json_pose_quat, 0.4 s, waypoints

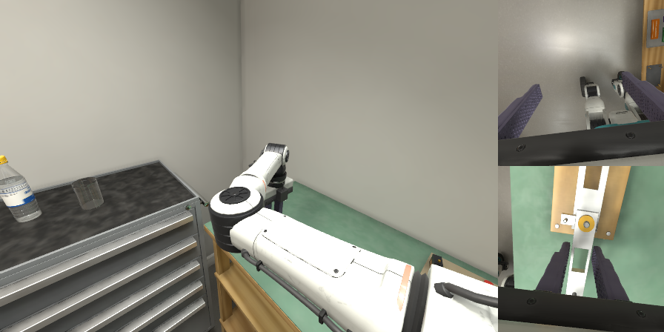R 516 -474 77, 0 0 -100, -1 -100 0, 35. L 409 163 319, 0 0 -100, 0 -100 0, 128. Base. Head -40 25. Camera 141 -59 558, 70 -58 -42, -64 -77 0
{"right": {"position": [0.516, -0.474, 0.077], "rotation": [0.000, 1.000, -0.007, -0.001], "gripper": 0.035}, "left": {"position": [0.409, 0.163, 0.319], "rotation": [0.000, 1.000, 0.001, 0.000], "gripper": 0.128}, "base": [0.000, 0.000, 0.000], "head": [-0.696, 0.437]}

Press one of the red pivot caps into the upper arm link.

{"right": {"position": [0.516, -0.473, 0.080], "rotation": [0.000, 1.000, -0.006, -0.001], "gripper": 0.045}}
